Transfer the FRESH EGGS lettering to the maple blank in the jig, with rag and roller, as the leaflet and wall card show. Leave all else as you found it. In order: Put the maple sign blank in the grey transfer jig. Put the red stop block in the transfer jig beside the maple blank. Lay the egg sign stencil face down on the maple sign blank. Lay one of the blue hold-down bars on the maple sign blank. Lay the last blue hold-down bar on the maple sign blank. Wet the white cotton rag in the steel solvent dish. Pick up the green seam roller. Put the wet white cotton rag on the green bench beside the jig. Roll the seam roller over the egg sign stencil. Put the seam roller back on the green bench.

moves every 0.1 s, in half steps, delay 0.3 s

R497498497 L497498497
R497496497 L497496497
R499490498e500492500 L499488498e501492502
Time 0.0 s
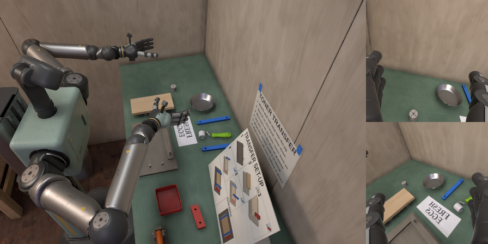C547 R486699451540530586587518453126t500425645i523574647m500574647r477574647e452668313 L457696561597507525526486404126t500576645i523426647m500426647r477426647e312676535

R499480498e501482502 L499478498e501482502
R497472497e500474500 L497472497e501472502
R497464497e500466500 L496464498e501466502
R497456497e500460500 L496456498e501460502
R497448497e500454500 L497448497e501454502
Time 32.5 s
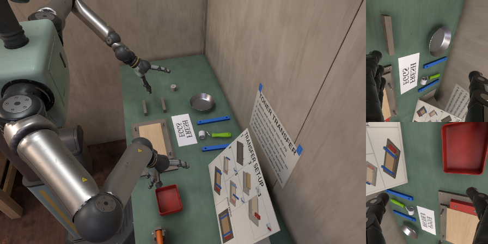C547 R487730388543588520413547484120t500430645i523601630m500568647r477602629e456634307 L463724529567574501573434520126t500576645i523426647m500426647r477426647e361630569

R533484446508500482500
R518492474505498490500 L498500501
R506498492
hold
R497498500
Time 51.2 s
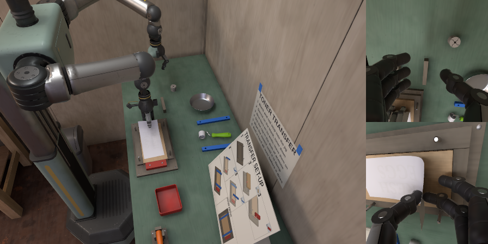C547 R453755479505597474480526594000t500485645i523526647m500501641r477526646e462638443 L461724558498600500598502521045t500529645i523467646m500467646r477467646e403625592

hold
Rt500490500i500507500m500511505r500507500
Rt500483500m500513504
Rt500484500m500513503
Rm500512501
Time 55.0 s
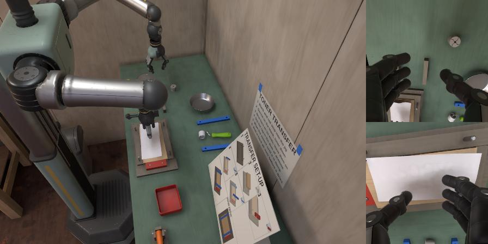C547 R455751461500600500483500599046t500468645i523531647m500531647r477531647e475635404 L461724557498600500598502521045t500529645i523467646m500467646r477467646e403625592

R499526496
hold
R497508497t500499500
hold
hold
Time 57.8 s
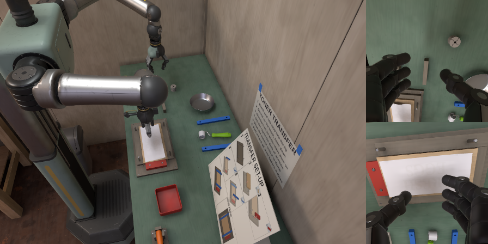C547 R456740456500600500480500598046t500467645i523531647m500531646r477531646e476627399 L461724558498600500598502521045t500529645i523467646m500467646r477467646e403625592

R510572494
R513576494
R509568495
R505546496e495528510
R500534497
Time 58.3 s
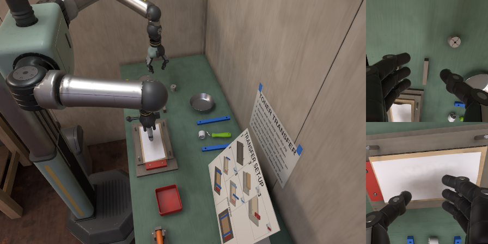C547 R457750456500600500480500598046t500467645i523531647m500531646r477531646e475634400 L461724558498600500598502521045t500529645i523467646m500467646r477467646e403625592

R499524498
R497512497
hold
hold
R497506497
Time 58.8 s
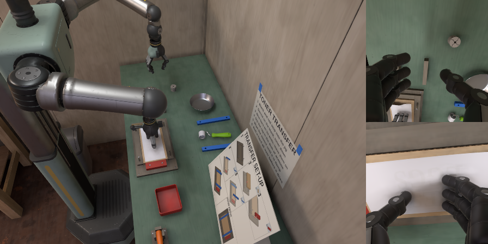C547 R459762456500600500480500598046t500467645i523531646m500531646r477531646e474642402 L461724558498600500598502521045t500529645i523467646m500467646r477467646e403625592

R497504497t500501500
Ri500501501
hold
Rr500501501
Rr500501500
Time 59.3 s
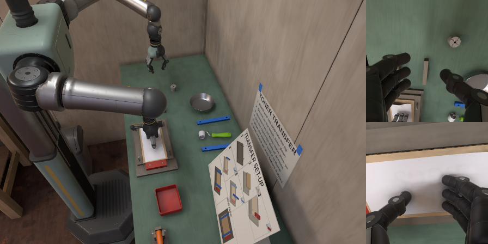C547 R459762456500600500480500598046t500467645i523531646m500531646r477530646e474642402 L461724558498600500598502521045t500529645i523467646m500467646r477467646e403625592

hold
R495504504t500502500
R495504510
R495504510
hold
Rt500503499i500503500
hold
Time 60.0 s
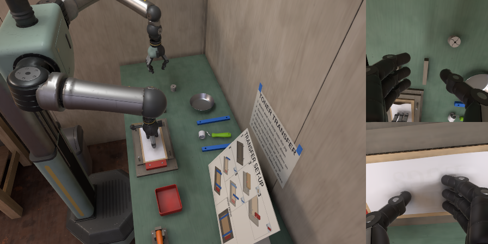C547 R459762457500600500480500598046t500466645i523530646m500531646r477531646e474642403 L461724558498600500598502521045t500529645i523467646m500467646r477467646e403625592

Ri500503501
Ri500503501
Rt500502500
R497486497i500504501
R497462497
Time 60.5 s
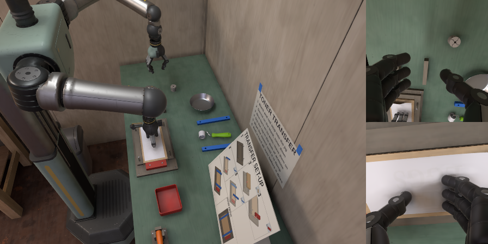C547 R459762457500600500480500598045t500468645i523530646m500531646r477531646e474643403 L461724558498600500598502521045t500529645i523467646m500467646r477467646e403625592

R495432497t500500501i500501500e509454489
R486412493t500499500i500498499e510442487
R484416493t500498500e508442485
R486436493
R493462495i500499500
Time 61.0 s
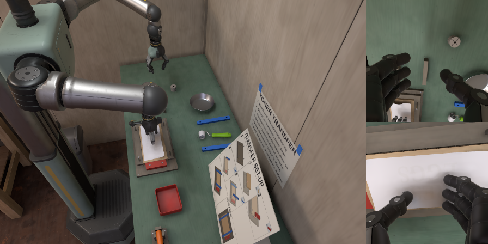C547 R458754457500600500480500598044t500469645i523533647m500531646r477531646e475637401 L461724558498600500598502521045t500529645i523467646m500467646r477467646e403625592

R497484497
hold
hold
hold
B504498500
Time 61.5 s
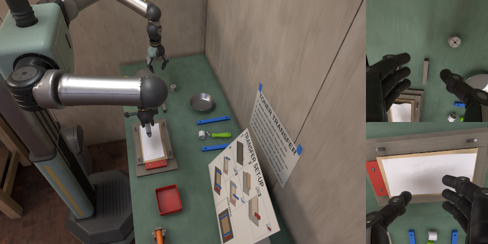C547 R456740456500600500480500598046t500467645i523531646m500531646r477531646e476628399 L461724558498600500598502521045t500529645i523467646m500467646r477467646e403625592

B514493501
B527487501
B537482501
B541479500
B543478501
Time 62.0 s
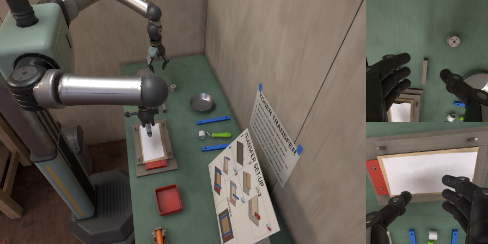C547 R459739456501600500479500598046t500467645i523531646m500531646r477531646e482628397 L464723557499600499598501522045t500529645i523467646m500467646r477467646e409625590

B540480501
B532485501
B520490500
hold
hold
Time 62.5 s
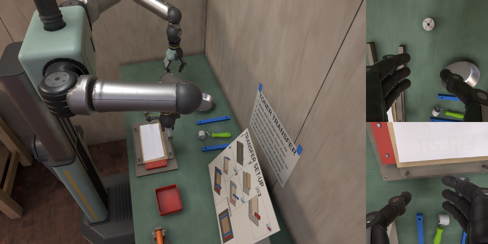C547 R483741450499600500479500598046t500467645i523531646m500531646r477531646e502628393 L488724551498600500598502522045t500529645i523467646m500467646r477467646e428625585

hold
hold
hold
hold
hold
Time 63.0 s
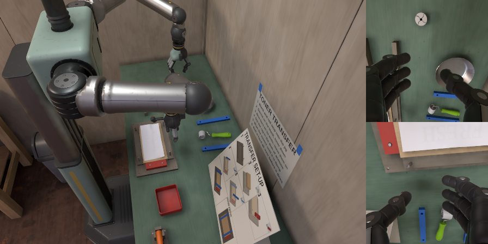C547 R486740449500600500479500598046t500467645i523531646m500531646r477531646e507628391 L491723550498600500598502522045t500529645i523467646m500467646r477467646e433625584

hold
hold
hold
Lt500505500
Lt500508500i500497500m500497500r500497500
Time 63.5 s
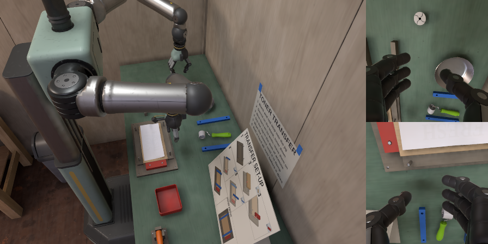C547 R487740449500600500479500598046t500467645i523531646m500531646r477531646e507628391 L492724550498600500598502522045t500529645i523467646m500467646r477467646e433625584

Lt500511500i500494500m500493500r500493500
Lt500512500i500490500m500490500r500490500
Lt500513500i500489500m500489500r500489500
Lt500513500i500488500m500489500r500488500
Lt500513500i500489500m500489500r500488500
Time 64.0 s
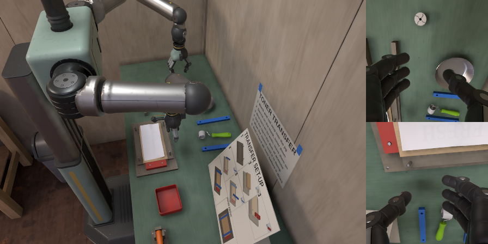C547 R487740449500600500479500598046t500467645i523531646m500531646r477531646e507628391 L492724550498600500598502522054t500536645i523464646m500464646r477465646e433625584

Lt500513500i500489500m500488500r500488500
Lt500511500i500489500m500488500r500489500
Lt500513500i500489500m500490500r500490500
Lt500511500i500488500m500489500r500489500
Lt500513499i500492500
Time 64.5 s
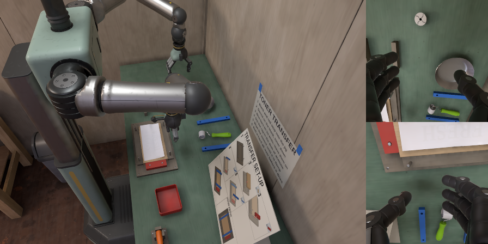C547 R487740449500600500479500598046t500467645i523531646m500531646r477531646e507628391 L492724550498600500598502522089t500553645i523448647m500447647r477447647e433625584

L500500494500498500500t500500501i500503500m500503500r500503500
L514504480500488500500t500483500i500510500m500510500r500510500
L530510464500476500500t500484500i500511500m500511500r500511500
L548516446502464499500t500490499i500510500m500510500r500510500
L559520434503454500500i500510500m500510500r500510500
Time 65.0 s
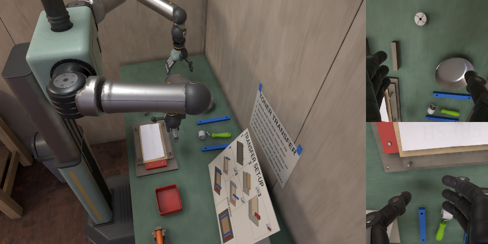C547 R487740449500600500479500598046t500467645i523531646m500531646r477531646e507628391 L492724550498600499597502524113t500567646i523437647m500437647r477437647e435625583

L563522425501448502500t500498500i500511500m500511500r500511500
L564522424500448500500t500496500i500511500m500511500r500511500
L562524428502448499500t500493500i500511500m500511500r500511500
L562522428502448499500t500491500i500511500m500512500r500512500
L562522428502448499500t500491500i500512500m500512500r500512500
